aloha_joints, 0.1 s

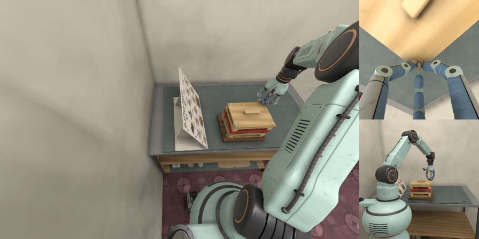R joints 31 36 85 3 55 -45, 487 -291 193, 0 0 -100, 97 22 0, 21, tips 0 -16 147, 14 9 146, -20 11 146. Torso joints 319. Base. Camera 38 206 737, 54 -3 -84, -5 -100 0
[0.539, 0.629, 1.487, 0.045, 0.962, -0.790, 0.15, 0.000, -0.016, 0.147, 0.014, 0.009, 0.146, -0.020, 0.011, 0.146, 0.319, 0.000, 0.000, 0.000]

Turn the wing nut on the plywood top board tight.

[0.546, 0.624, 1.498, 0.047, 0.953, -0.358, 0.13, 0.000, -0.016, 0.147, 0.009, 0.009, 0.145, -0.020, 0.012, 0.146, 0.319, 0.000, 0.000, 0.000]
